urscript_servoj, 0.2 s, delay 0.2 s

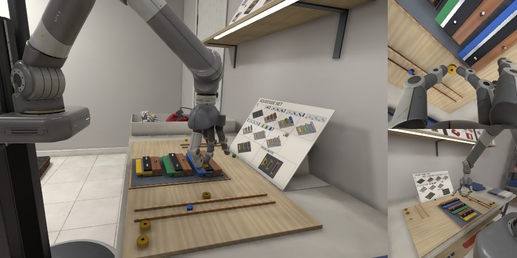R joints 32 34 18 102 -26 53 -70, 586 -172 96, 2 2 -100, 68 73 2, 19, tips 0 -23 176, 30 108 170, 0 19 178, -30 111 168. Torso joints 734. Base. Camera 448 -776 341, 16 96 -23, 99 -16 4
servoj([0.5639, 0.5980, 0.3056, 1.7773, -0.4572, 0.9204, -1.2229])
rq_move(223)
set_thumb([0.000, -0.023, 0.176])
set_index([0.030, 0.108, 0.170])
set_middle([0.000, 0.019, 0.178])
set_ring([-0.030, 0.111, 0.168])
set_torso([0.734])
set_base([0.000, 0.000, 0.0000])

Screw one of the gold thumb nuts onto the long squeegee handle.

servoj([0.6347, 0.6420, 0.4525, 1.7453, -0.5879, 0.9833, -1.8024])
rq_move(247)
set_thumb([0.000, -0.019, 0.175])
set_index([0.030, 0.107, 0.170])
set_middle([0.000, 0.012, 0.176])
set_ring([-0.030, 0.114, 0.167])
set_base([0.000, 0.000, 0.0003])
